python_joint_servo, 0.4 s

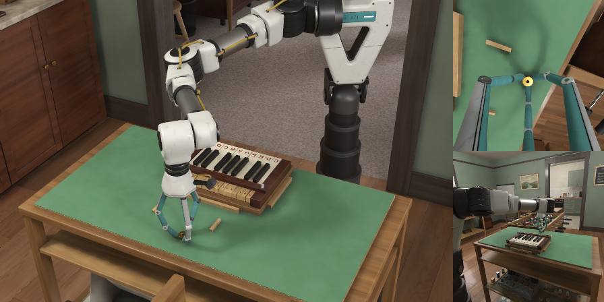R joints 76 60 -73 75 81 -89 54, 617 -543 24, 0 0 -100, 75 -66 0, 19, tips 0 -17 198, 13 7 198, -14 8 198. Torso joints 342. Base. Camera 1845 -456 1072, -84 2 -54, 4 100 -3
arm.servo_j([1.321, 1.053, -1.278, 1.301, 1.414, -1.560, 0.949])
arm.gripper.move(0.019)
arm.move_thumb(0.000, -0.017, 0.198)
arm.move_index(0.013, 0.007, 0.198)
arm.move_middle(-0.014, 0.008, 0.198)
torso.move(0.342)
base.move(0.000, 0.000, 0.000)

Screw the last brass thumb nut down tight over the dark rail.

arm.servo_j([1.351, 1.060, -1.266, 1.314, 1.421, -1.603, 0.928])
arm.gripper.move(0.004)
arm.move_thumb(0.000, -0.006, 0.195)
arm.move_index(-0.001, -0.001, 0.193)
arm.move_middle(0.000, -0.001, 0.193)
